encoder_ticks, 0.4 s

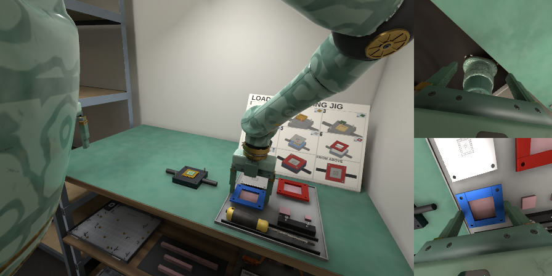R joints 23 75 -64 91 86 -57 63, 293 -493 849, 0 0 -100, -48 -87 0, 89. L joints 47 14 -64 92 89 -123 106, 408 45 952, 0 0 -100, 0 -100 0, 110. Torso joints 465. Base. Camera -174 -303 1190, 93 -12 -35, -11 -99 5
2311,2907,1320,3088,3029,1396,2769,89,2580,2209,1314,3091,3056,643,3257,110,465,0,0,2048

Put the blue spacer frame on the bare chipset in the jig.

2327,2942,1331,3143,3048,1356,2802,81,2580,2209,1314,3090,3056,644,3256,110,465,0,0,2048
